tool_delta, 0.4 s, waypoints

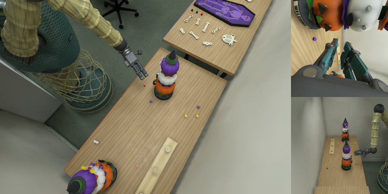R -19 752 452, 59 41 -70, 9 -89 -44, 19. Base. Camera 947, -1 92 38, 100 1 0

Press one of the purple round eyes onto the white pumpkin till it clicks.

R444522537532463527500 B500500500
